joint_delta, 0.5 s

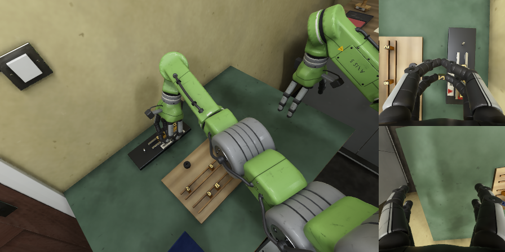R joints -2 -39 92 64 107 163 19, 421 -184 130, 0 0 -100, 0 100 0, 126, tips 18 -74 147, 18 74 147, -18 74 147, -18 -74 147. L joints -7 28 47 23 109 130 -38, 621 236 92, -6 41 -91, 99 12 -1, 0, tips 18 4 146, 18 -7 146, -18 -14 146, -18 14 146. Torso joints 737. Base. Camera 170 338 703, 56 -25 -79, -57 -81 -16

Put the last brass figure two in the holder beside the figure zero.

R500497502500500501499500 L548724236462596340584500t500488494i500518491m500520491r500480491 B500500500
